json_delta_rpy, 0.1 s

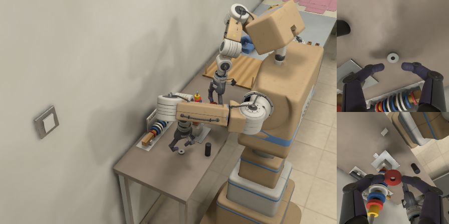R 281 4 192, 10 10 -99, -72 69 0, 33, tips 0 -25 130, 0 25 130. L 357 184 33, 12 -7 -99, 50 87 0, 35, tips 0 26 130, 0 -25 131. Base. Camera -216 1265 1275, 39 -66 -64, -87 -49 -2

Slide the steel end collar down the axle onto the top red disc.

{"right": {"position": {"x": 4.3, "y": 0.8, "z": 26.4}, "rotation": {"roll": -0.1, "pitch": 0.2, "yaw": 2.7}, "grip": 0.15}}
